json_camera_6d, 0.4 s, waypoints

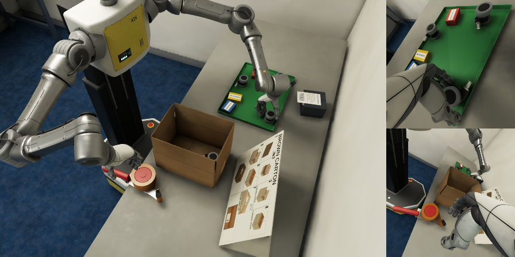R -244 139 1033, -11 69 72, 67 -48 57, 60, tips 12 13 134, 25 89 135, 6 89 136, -11 89 131. L 386 -69 1499, 27 83 49, 52 31 -80, 75, tips 11 -5 134, 25 -96 135, 7 -96 135, -11 -96 132. Base. Camera 1992, -1 -60 -80
{"right": {"position": [-0.244, 0.139, 1.033], "rotation": [-0.738, -0.538, 0.408, 0.666, -0.483, 0.568], "gripper": 0.060, "thumb": [0.012, 0.013, 0.134], "index": [0.025, 0.089, 0.135], "middle": [0.006, 0.089, 0.136], "ring": [-0.011, 0.089, 0.131]}, "left": {"position": [0.386, -0.069, 1.499], "rotation": [0.812, -0.472, 0.343, 0.517, 0.309, -0.799], "gripper": 0.075, "thumb": [0.011, -0.005, 0.134], "index": [0.025, -0.096, 0.135], "middle": [0.007, -0.096, 0.135], "ring": [-0.011, -0.096, 0.132]}, "base": [0.000, 0.000, 0.000]}

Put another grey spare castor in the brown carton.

{"right": {"position": [-0.244, 0.140, 1.033], "rotation": [-0.738, -0.537, 0.408, 0.666, -0.483, 0.568], "gripper": 0.060, "thumb": [0.013, 0.013, 0.134], "index": [0.025, 0.089, 0.135], "middle": [0.006, 0.090, 0.136], "ring": [-0.011, 0.089, 0.132]}, "left": {"position": [0.386, -0.066, 1.504], "rotation": [0.812, -0.473, 0.342, 0.516, 0.307, -0.800], "gripper": 0.073, "thumb": [0.012, -0.007, 0.134], "index": [0.025, -0.095, 0.135], "middle": [0.007, -0.094, 0.135], "ring": [-0.011, -0.095, 0.132]}, "base": [0.000, 0.000, 0.000]}
